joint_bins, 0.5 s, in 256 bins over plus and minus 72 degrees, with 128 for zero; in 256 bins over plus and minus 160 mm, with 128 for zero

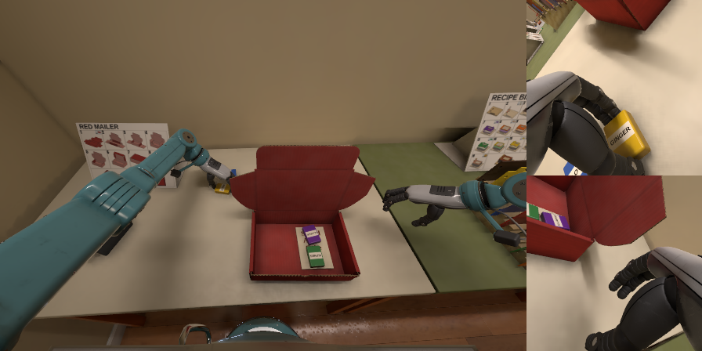R joints -10 70 11 110 96 -59 -43, 398 -382 118, 4 5 -100, 64 77 7, 59, tips 15 10 124, 21 84 125, 4 84 125. L joints 66 11 -45 28 82 -80 -98, 573 148 15, 3 -2 -100, 16 99 -1, 54, tips 15 -8 125, 21 -77 126, 4 -77 126. Torso joints 332. Base. Head 0 48. Camera 138 0 566, 67 0 -74, 0 -100 0

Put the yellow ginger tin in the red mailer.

128 128 128 128 128 128 128 158 128 128 128 128 128 128 128 128 128 128 129 128 130 128 127 129 97 129 117 126 128 135 127 128 133 127 128 128 128 128 128 128
